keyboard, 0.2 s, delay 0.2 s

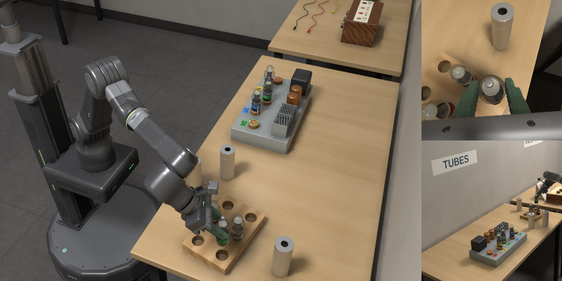R 26 872 640, 63 78 0, 0 0 -100, 37. Base. Camera 1029, 0 66 75, 100 1 0

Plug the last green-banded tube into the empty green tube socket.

> d14 r23 w33 e2 x10
